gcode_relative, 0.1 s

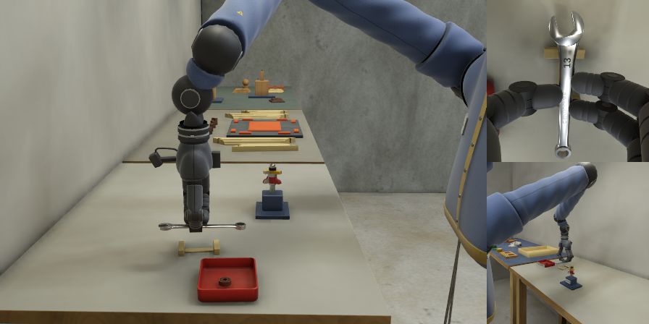R 704 191 54, 1 -7 -100, 21 -98 7, 6, tips 0 -17 159, 15 12 160, -15 12 160. Base. Camera 447 1230 440, 15 -96 -23, -99 -15 -1

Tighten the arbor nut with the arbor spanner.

G91 G1 X-10.9 Y-13.4 Z5.6 A0.3 B-0.4 C-4.2 S0.0
M100 (thumb) 0.0 1.0 -0.5
